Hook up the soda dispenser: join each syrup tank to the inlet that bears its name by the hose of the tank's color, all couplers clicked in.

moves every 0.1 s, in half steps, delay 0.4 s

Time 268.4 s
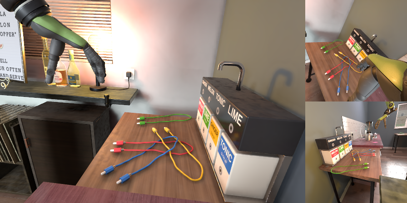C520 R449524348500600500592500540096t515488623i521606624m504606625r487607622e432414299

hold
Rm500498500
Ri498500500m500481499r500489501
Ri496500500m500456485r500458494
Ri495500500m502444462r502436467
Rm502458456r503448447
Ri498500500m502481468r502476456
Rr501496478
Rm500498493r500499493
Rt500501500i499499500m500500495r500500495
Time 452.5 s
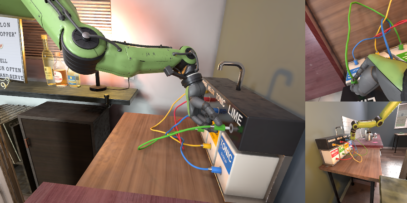C520 R542552345551530419499594534005t516533624i516561625m507545563r490543556e457507345

R506500500
Rt498515495i503485495
Rt498519493i503482493
Rt499521492i504479492
R504498500t500528488i504473488
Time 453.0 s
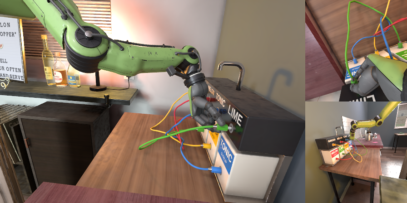C520 R544552345551531419499594535005t516533624i516561625m507545563r490543556e458506347

R513498499t501533484i505467483
R519498499t501534483
R522498500502500499500t502534483i504467482
R522498500
R524496501
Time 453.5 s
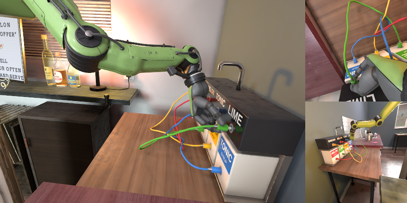C520 R544551344551531419499594535004t516534624i518560625m507546563r490543556e459506347

R528494500502498499500
R528496500t503534483
hold
R525494499
R525492497
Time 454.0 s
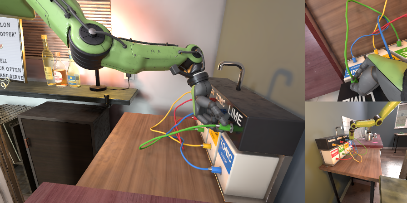C520 R546551345550532419499593536003t517535623i517561625m507546563r490543556e461505349

R522492496500498496500
R521496494
hold
R522494496
hold
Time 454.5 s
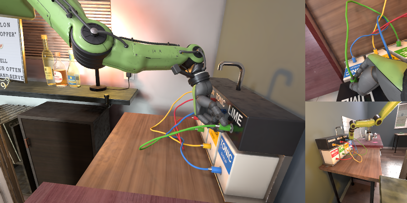C520 R546551345549532419498593536003t519535623i517561625m507546563r490543556e461505350

hold
R529492491
R532492488
R532494490
hold
R526492494
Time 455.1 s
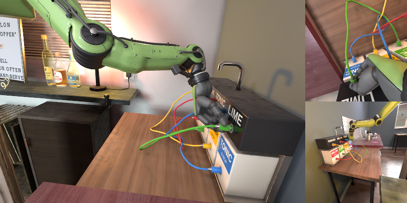C520 R547551345549532419498593536003t519536623i517561625m507546563r490543556e461505350

R525490493
hold
R524494491
hold
R525492493
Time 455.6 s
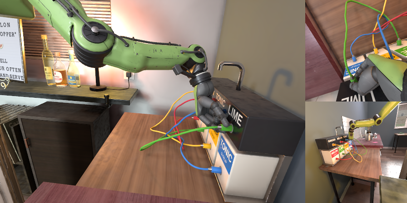C520 R547551344549532419498593536003t519536623i517562625m507546563r490543556e462504350

hold
hold
R517494494
R509498496
R506498498
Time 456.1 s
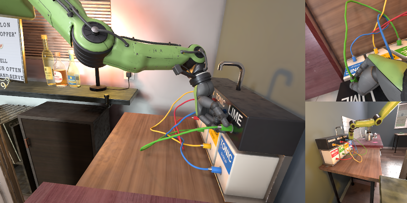C520 R547551344549532419498593536003t519536623i517562625m507546563r490543556e462504350

R502500499
R497500499499500498500
R494502500
R494502500
Rt503531485i505470485
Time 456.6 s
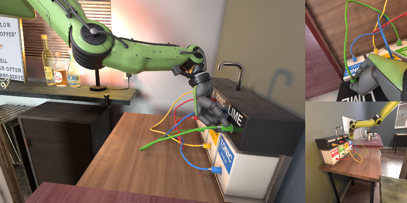C520 R547552344550532420499593536003t518535624i517561625m507546563r490543556e461505349

Rt504534482i506467483
hold
Rt503527489i504474489
Rt501510497i501491497
Rt500499500i500501500
Rt500498500i500502500
Rt500497500i500503500
Rt500497500i500504500
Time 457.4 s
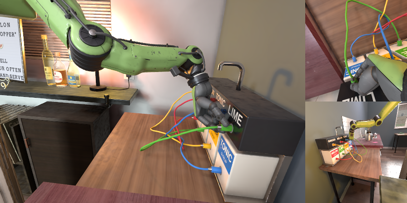C520 R547552344551531420500593536004t516535624i517561625m507546563r490543556e460505348

Rt500488500i499511500m500499505r500498504
Rt499490500i499508500m500498507r500499505
Rm500498507r500500506
Rm500500506r500499506
R499496503m500500505
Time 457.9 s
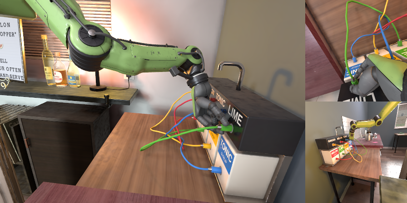C520 R546552344550531419499593536011t516530624i516566625m507545563r490543556e460505348

R495486515r500498504
R490470530
R484446532
R478424526496500500500
R468420534497500499500
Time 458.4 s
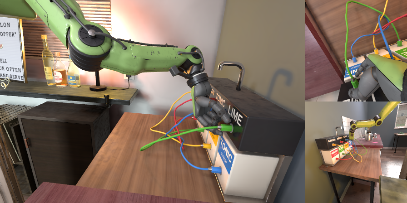C520 R546551344550531419499593536023t515521624i515573625m507544573r490541564e460506348

R458426548503498497500
R456440564507496497500
R460452569510494498500
R465460565512494498500
R469466555510494498500
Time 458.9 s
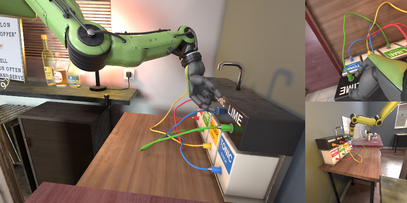C520 R539534355552531420500593536023t515521624i515573625m507543574r490540566e459506347

R474468538508496499500
R478474526504500500500
R485484512
R495494504501500502500
hold
